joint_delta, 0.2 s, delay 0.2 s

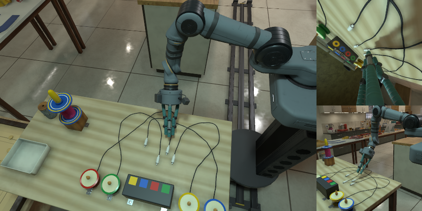R joints -5 3 66 106 61 55 -95, 526 236 59, -11 71 -70, 13 -68 -72, 20. Torso joints 826. Base. Camera 418 604 855, 20 -52 -83, -96 -26 -7

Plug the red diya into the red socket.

R495528529531581534420500 B500500500
